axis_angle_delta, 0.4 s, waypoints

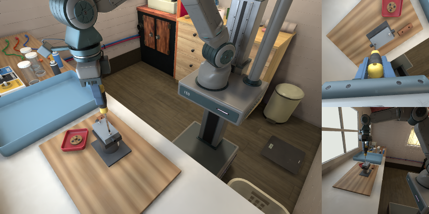R 618 -70 296, 1 0 -100, -56 -83 -1, 29. Camera 793 328 616, -54 -50 -67, -68 74 0

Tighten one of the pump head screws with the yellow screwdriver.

position: 0.1 0.1 0.0; rotation: 0.00 -0.01 1.00 27.1; gripper: 2.0
